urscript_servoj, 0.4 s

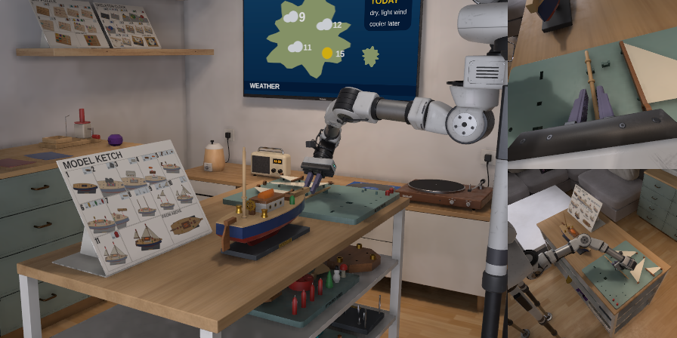R joints 1 97 123 66 89 104 -153, 791 -141 58, -1 71 -70, 100 2 0, 18. Torso joints 637. Base. Camera -153 1639 521, 54 -82 -19, -84 -55 0
servoj([0.0110, 1.6976, 2.1493, 1.1540, 1.5548, 1.8131, -2.6754])
rq_move(214)
set_torso([0.637])
set_base([0.000, 0.000, 0.0000])

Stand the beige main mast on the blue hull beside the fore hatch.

servoj([0.0182, 1.6690, 2.1608, 1.1374, 1.5668, 1.7931, -2.6807])
set_base([0.000, 0.000, -0.0003])
